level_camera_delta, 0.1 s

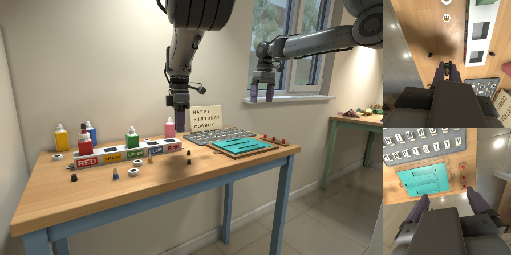R 316 64 871, 0 100 0, 85 0 52, 94. L -40 153 669, 1 100 0, -28 0 96, 16. Base. Camera 269, 0 22 98, 100 -2 0

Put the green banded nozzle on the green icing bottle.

R500500500 L439488502500520501495 B500500500
